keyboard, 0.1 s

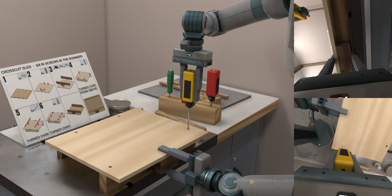R 155 427 1274, -2 100 -2, -83 0 56, 42. L 57 582 1102, -74 0 68, 0 100 0, 60. Base. Camera 624, 0 32 95, 100 -1 0

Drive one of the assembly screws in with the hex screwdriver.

R> e12 x10 L> x40
